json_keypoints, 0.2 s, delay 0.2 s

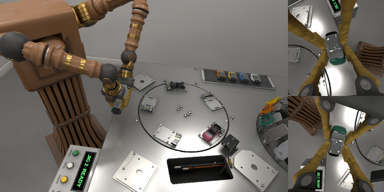R 491 134 110, -13 18 -98, 80 59 0, 35. L 471 159 89, 36 -50 -79, -81 -59 0, 41. Camera 1003 -131 726, -55 45 -70, 60 80 3
{"right": {"points": [506.7, 112.4, 226.6, 468.7, 117.2, 109.6, 512.8, 149.8, 109.5]}, "left": {"points": [427.8, 218.9, 183.6, 445.8, 141.3, 88.8, 495.5, 177.3, 88.6]}}

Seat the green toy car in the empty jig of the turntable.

{"right": {"points": [506.6, 112.5, 221.4, 471.1, 119.1, 104.4, 510.5, 148.2, 104.3]}, "left": {"points": [427.9, 219.0, 183.7, 454.7, 147.7, 88.9, 486.8, 171.0, 88.7]}}
